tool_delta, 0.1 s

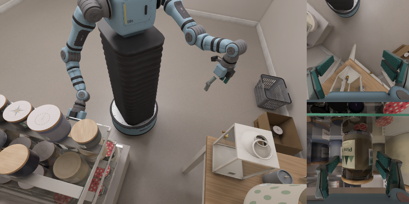R -389 824 332, -21 40 -89, 97 0 -23, 97. L 369 611 555, 0 100 0, 85 0 53, 120. Camera 1636, 6 82 58, 100 -7 0

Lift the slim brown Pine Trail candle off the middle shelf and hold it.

R496500514500501500500 L500500500
